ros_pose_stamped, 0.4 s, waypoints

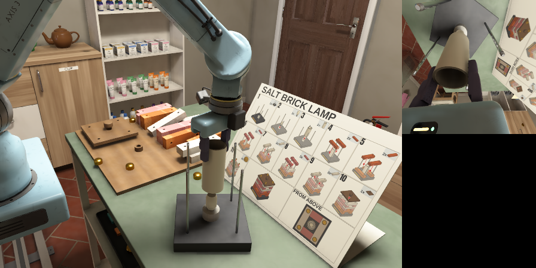R 491 -266 211, 0 1 -100, 99 15 0, 49. Base. Camera 119 -720 544, 51 73 -46, 83 -56 2
pose: {position: {x: 0.4914, y: -0.2663, z: 0.2114}, orientation: {x: -0.650, y: -0.760, z: -0.002, w: 0.003}}
gripper: {position: 0.0490}
base: {forward: 0.0000, left: 0.0000, turn_left: 0.000}

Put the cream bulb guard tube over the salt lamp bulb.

pose: {position: {x: 0.4914, y: -0.2663, z: 0.1714}, orientation: {x: -0.650, y: -0.760, z: -0.002, w: 0.003}}
gripper: {position: 0.0426}
base: {forward: 0.0000, left: -0.0005, turn_left: -0.001}
